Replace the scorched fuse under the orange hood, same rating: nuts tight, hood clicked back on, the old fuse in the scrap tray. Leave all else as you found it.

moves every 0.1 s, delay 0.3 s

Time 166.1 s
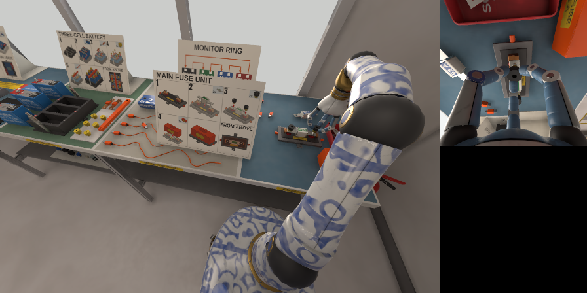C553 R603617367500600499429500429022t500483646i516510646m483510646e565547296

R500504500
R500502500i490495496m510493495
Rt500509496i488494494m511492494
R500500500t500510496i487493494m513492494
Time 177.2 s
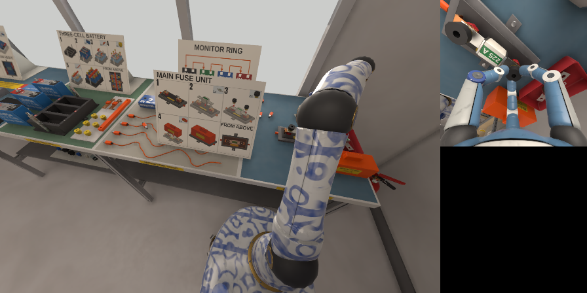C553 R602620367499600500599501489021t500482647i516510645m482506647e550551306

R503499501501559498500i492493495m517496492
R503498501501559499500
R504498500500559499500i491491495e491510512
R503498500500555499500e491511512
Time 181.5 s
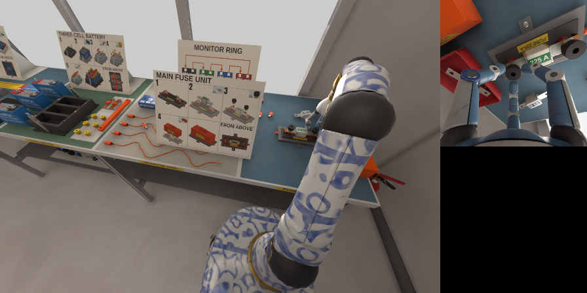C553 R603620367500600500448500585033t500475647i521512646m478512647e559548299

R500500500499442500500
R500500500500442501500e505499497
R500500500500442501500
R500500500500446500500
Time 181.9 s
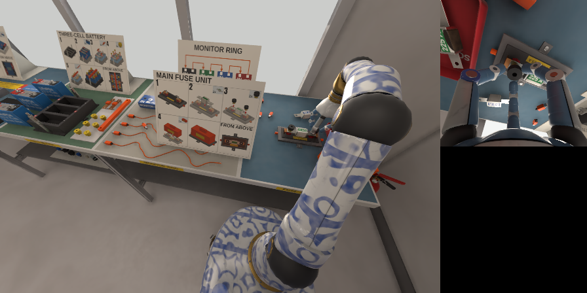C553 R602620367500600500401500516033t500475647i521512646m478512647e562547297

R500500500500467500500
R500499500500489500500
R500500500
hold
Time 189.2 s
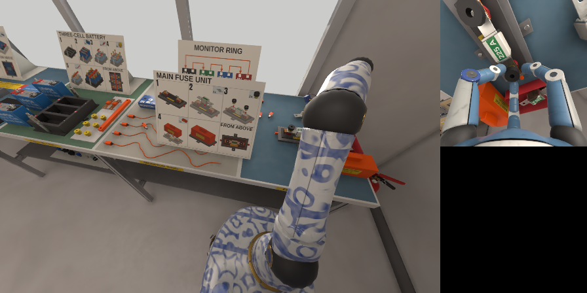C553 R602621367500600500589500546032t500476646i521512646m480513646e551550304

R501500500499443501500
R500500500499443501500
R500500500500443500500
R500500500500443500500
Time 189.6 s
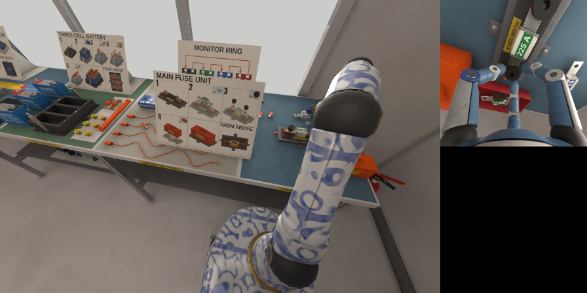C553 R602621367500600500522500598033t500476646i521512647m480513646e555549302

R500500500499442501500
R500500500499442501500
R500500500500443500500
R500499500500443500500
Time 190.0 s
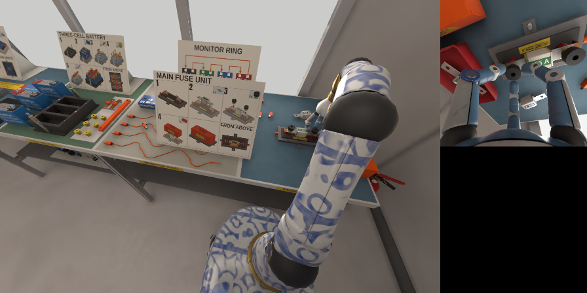C553 R602621367500600500440500580033t500476646i521512646m480513646e559548299

R500500500500442501500
R500500500500442501500
R500500499500443500500e504500497
R500500500500447500500
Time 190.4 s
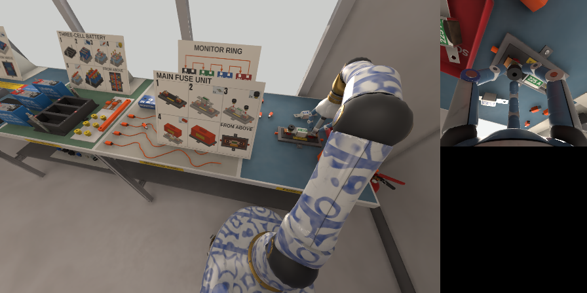C553 R602621367500600500400500505033t500476646i521512647m480513646e562547297

R499499500500467500500
R500499500500488500500
hold
hold
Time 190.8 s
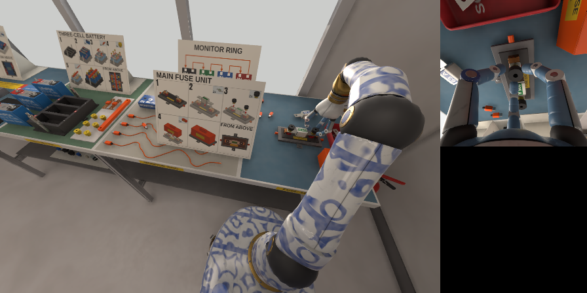C553 R602621367500600500427500432033t500476646i522512647m480513646e565547296

Rt500502500i498499500m501499500
Rt500504500i496498500m503498500
Rm503498501
Rt500504501i500500499m503498501
R500500500t500504500i501500499m503497500
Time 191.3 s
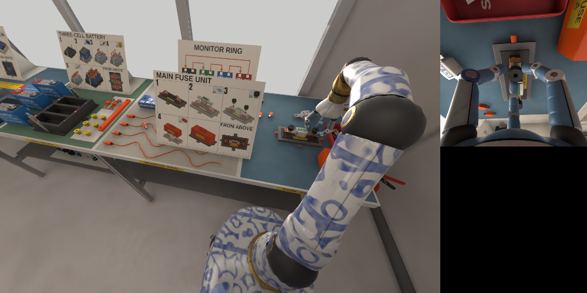C553 R602620367500600500430500429032t500477646i521512647m480512646e565547295

Rt500504501m504497500
Rt500505500m501499500
Rt500501500i498499500m502498499
Rt500504497i494497498m507496496
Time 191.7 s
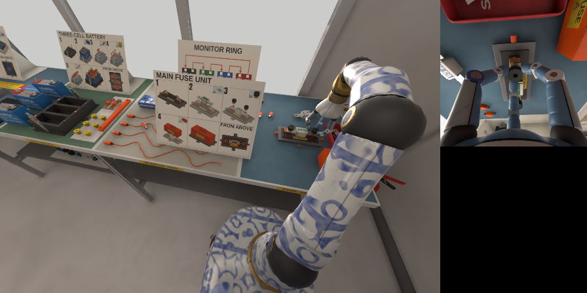C553 R602621367500600500430500429026t500482647i522512646m483510647e565547295

Rt500507496i490494496m511493494
R500500500500504500500t500506497i492496497m509494496
R500500500500525500500t500507497i491496497m510494495
R500500499500547500500
R500499499500556500500i491496496m510493495
R500499500500558499500t500509496i489496495m511492494
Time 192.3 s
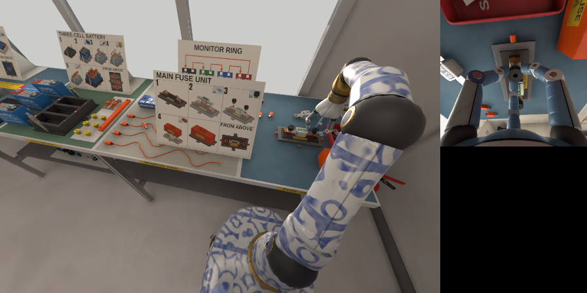C553 R602621367500600500425500434023t500483646i520511646m484510646e565547296

R500500500500559499500t500510495i488495495m512492493
R499499500500560500500t500511495i487495495m512492493
R499499500500558500500
R499499500501559499500
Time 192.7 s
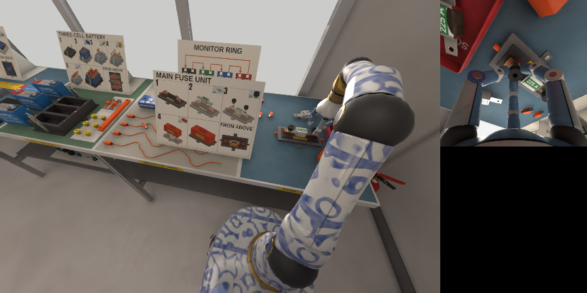C553 R603621367500600500401500513022t500483646i520510646m485509646e563547297

R498499501501559499500
R499499501501559500500e489502508
R499499502500559500500
R499499502500559499500
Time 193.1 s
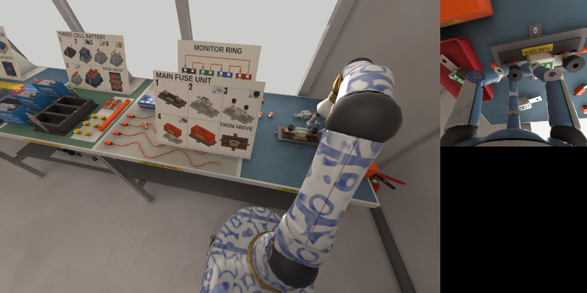C553 R603621367500600500448500585022t500483647i520510646m485509646e559548299

R499499502501558499500i489497495
R499499502501558499500
R500499503501559499500
R500499503501559499500
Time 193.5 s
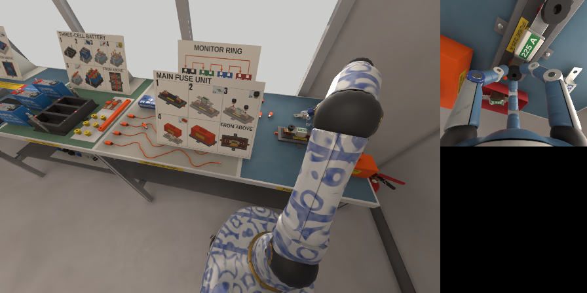C553 R603621367500600499533501594022t500482647i519509646m484508646e555549302

R500499503501559499500
R501499502501559499500
R501499502501559499500t500512494i492496496m515494493
R502499502501558499500e489507510
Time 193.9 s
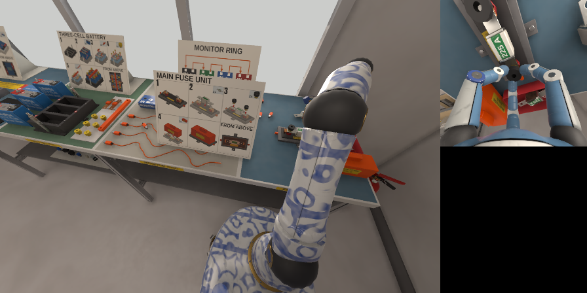C553 R602621367500600499594500534022t500482647i518510645m483507646e552550304

R502498502501559499500
R502498501500559498500i493494496
R502498501500560499500
R502498501501560499500
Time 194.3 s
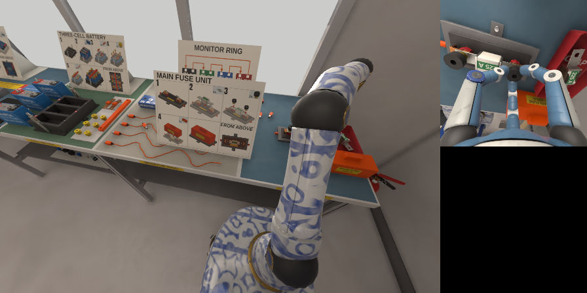C553 R602621367499600500585501448022t500483646i517511645m482508647e548552307

R502498500501558499500
R502498500500554499500
R502498500500535499500
hold
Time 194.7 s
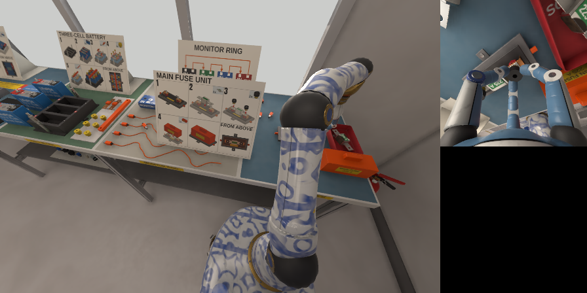C553 R602621367499600500513500401022t500484646i518510645m483509647e544555311

Rt499510495i490495496m514490492
R502498499500500500500
Rt499508496i493496497m511493494
Rt500503499i498498499m504498498
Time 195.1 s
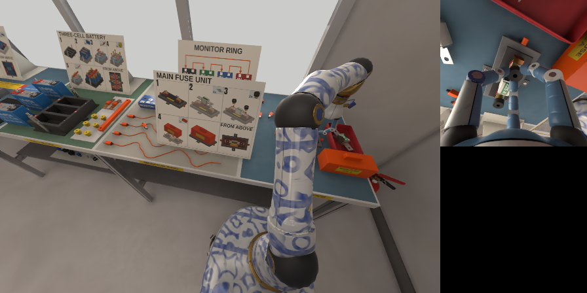C553 R602622367500600500471500404022t500484646i519510645m483510647e541558313

R501498499500498500500t500499500i501500500m500501500
R501498499500492500500t500499500i502500500m499501500
R501499499500484500500t500498500i502501500m499501500
R500500500500468500500t500498500i503501500m499502500e502497497
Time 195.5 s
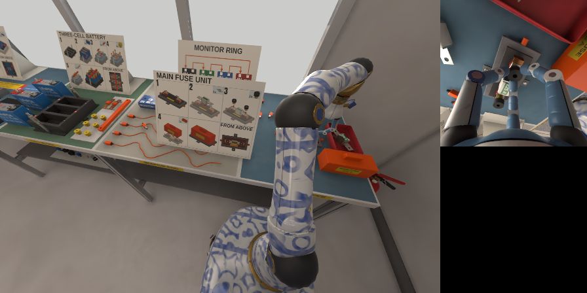C553 R602621367500600500471500404023t500483646i519510646m482509647e542558313

R500500500499452500500t500497499m499502499
R500500500499445500500i501500500m499502499
R500500499500444501500t500499500i498499500
R500500500500444501500m499501500
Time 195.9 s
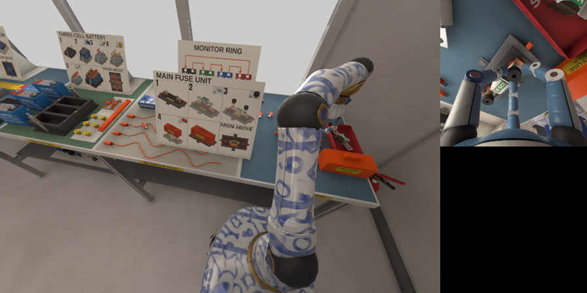C553 R602621367500600500507500400028t500480646i521511646m480511647e542557312

R500500500500443500500t500498500i498500500m499500500
R500500500500444501500t500497500i500501500
R500500500500444501500i501501501
R500499500500444501500i501501501e507497495
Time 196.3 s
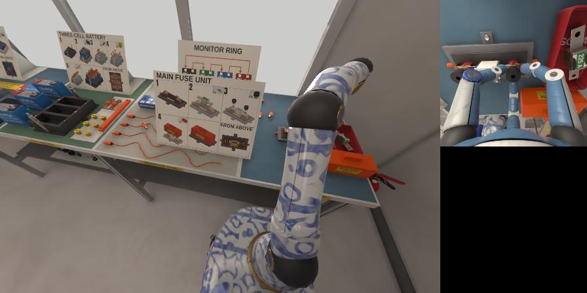C553 R602621367500600500580500440030t500479646i520510646m479512646e546553309

R499499500499444500500
R500500500499444500500
R501500500500444501500
R500500500500444501500
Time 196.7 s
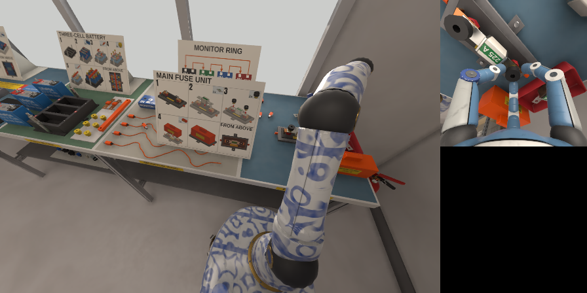C553 R602621367500600500598500521033t500476646i521512646m479512646e550551305

R499500500499444501500
R500500500499444501500
R500500500500444501500
R500500500500444500500
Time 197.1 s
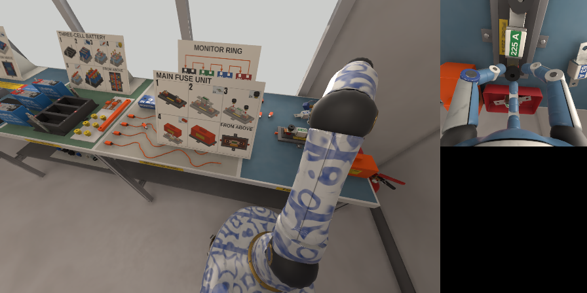C553 R602621367500600500549500587033t500476646i521512647m479512646e554549302

R500500500500444500500
R500500500499444501500
R500499500499444501500e505499498
R500500500500444501500
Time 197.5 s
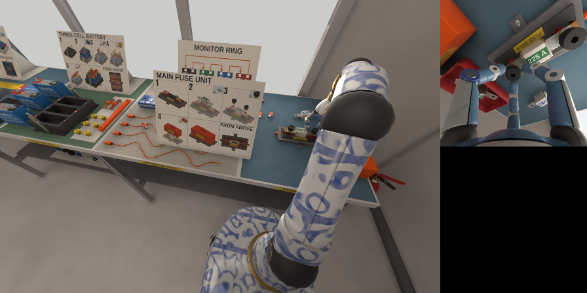C553 R602621367500600500466500594033t500476646i521512647m479512646e558548300

R499500500500444500500
R500500500500444500500
R500500500500447501500
R500500500500467501500
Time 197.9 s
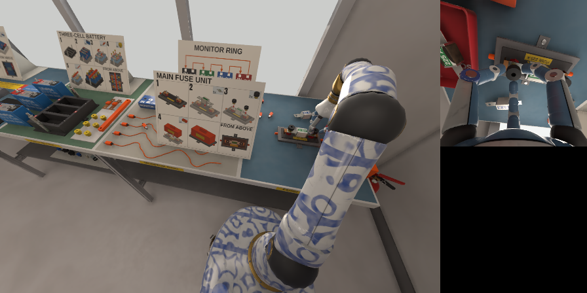C553 R602621367500600500407500537033t500476646i521512647m479512646e561548298

R500499500500489500500
hold
hold
R500500500500500500500t500502500i497499500m502499500
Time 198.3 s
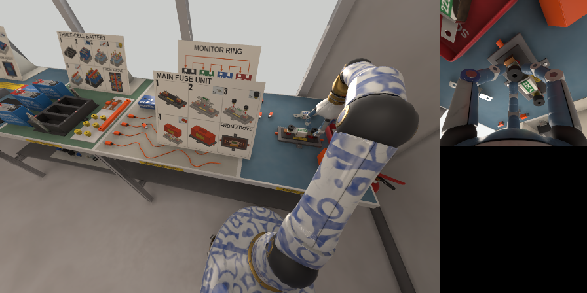C553 R602621367500600500403500477033t500476646i521512647m479512646e564547297

Rt500504500i496498500m504498500
Ri496498500
Rt500504501i500500499m504498500
Rt500504500i500500499m504498500
Rt500504500m504498500
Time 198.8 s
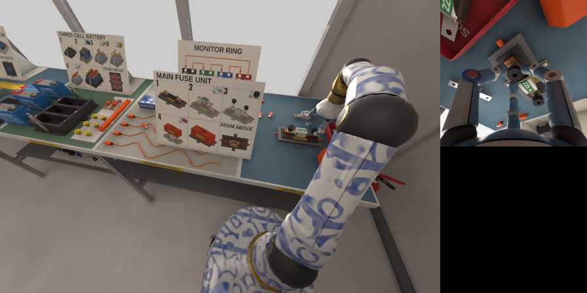C553 R602621367500600500403500477028t500478646i520511647m481511646e564547297

Rt500501500m504497500
Rt500507497i491495496m508495496
Rt500514493i481489490m517490489
Rt500515492i481489490m518490488
R500499500500504500500t500514493i483490491m517491490
R500499499500525500500t500513494m516492491
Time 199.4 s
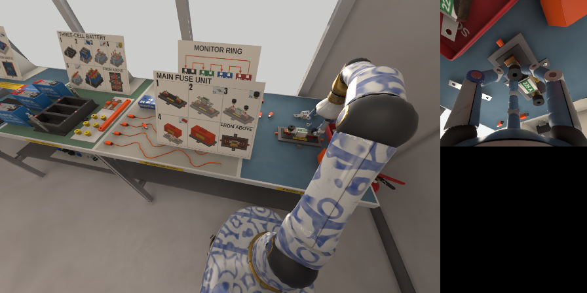C553 R602621367500600500403500477022t500482646i519511646m485509647e564547297

R500499499500547499500
R500499499500557499500t500514493i481490490m517490490
R499499499501559499500t500516492i479489489m519489488
R499499499501559500500t500518491i477488487m521488486
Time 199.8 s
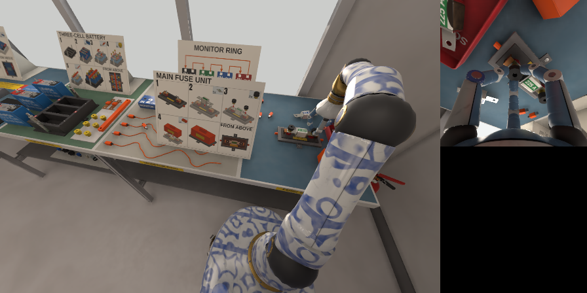C553 R602621367500600500400500502021t500483646i519510646m486508646e563548297

R499499500500559500500t500519490i476488486m522488485e490503507
R499499500500560500500
R498499501501560499500
R498499501501559499500
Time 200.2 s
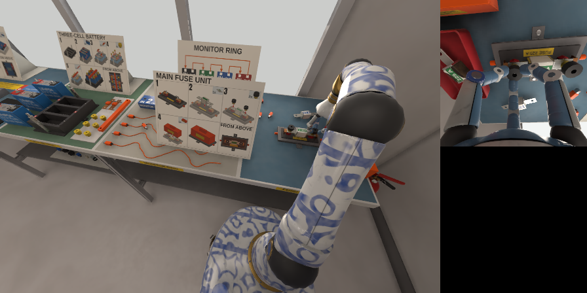C553 R603622367500600500438500579020t500483646i518510646m486508646e560548298

R498499502501558500500
R498499502501555500500
R499498503501552499500
R499498503500546499500
